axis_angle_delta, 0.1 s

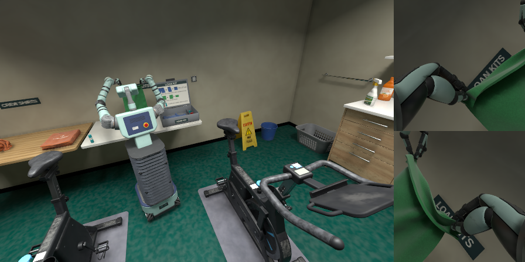R 645 -247 465, 62 18 -77, 74 22 64, 0, tips 11 33 104, 18 45 105, 3 44 107. L 701 -25 496, 52 -38 -77, -63 43 -64, 0, tips 11 -32 105, 19 -41 105, 2 -42 106. Base. Camera -1475 214 822, 78 -43 -46, -52 -85 -8

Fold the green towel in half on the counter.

right position: 1.6 -0.7 0.8; rotation: 0.25 -0.96 -0.14 3.0; thumb: 0.6 3.4 -1.9; index: -0.2 -2.1 -1.1; middle: 0.2 -1.6 -0.9
left position: 1.7 -0.6 1.2; rotation: -0.54 -0.83 0.15 3.0; thumb: 0.7 -3.6 -2.0; index: -0.4 2.3 -1.3; middle: 0.3 1.2 -0.8
base: 0.0 0.0 0.0
